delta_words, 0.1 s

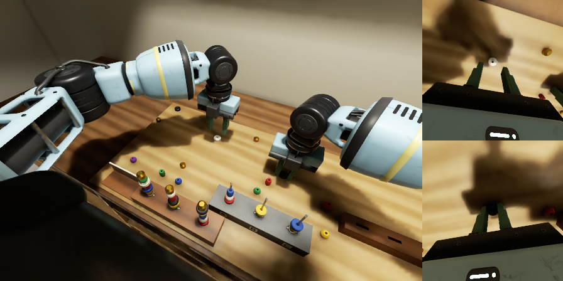R 205 440 278, 0 100 0, 89 0 -46, 22. L 20 405 427, 0 100 0, 89 0 -45, 40. Base. Camera 1268, 0 74 68, 100 0 0

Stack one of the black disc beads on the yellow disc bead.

R left 5 up 30 near 6 tipaway 0 close 5 L right 0 B500500500
